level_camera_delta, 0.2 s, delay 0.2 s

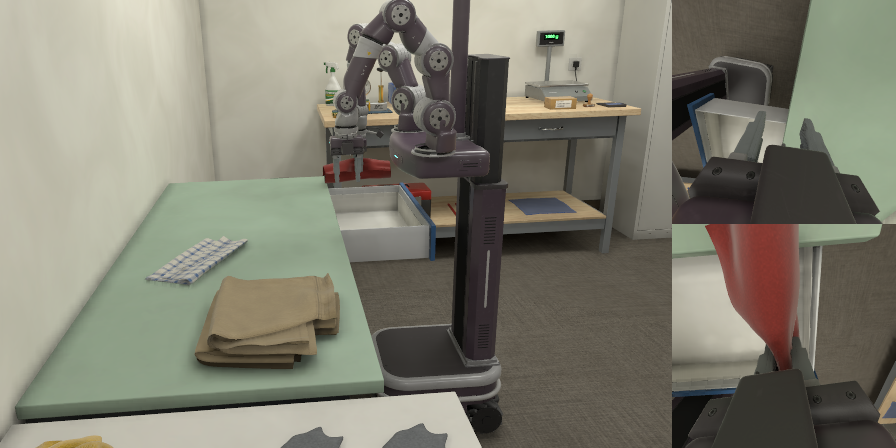R 73 550 2293, 0 100 0, -20 -1 98, 23. L 23 440 1715, 1 100 -1, -100 1 -6, 51. Base. Camera 759, -1 32 95, 100 2 0

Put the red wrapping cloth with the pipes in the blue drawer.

R518500503500509500491 L500500500
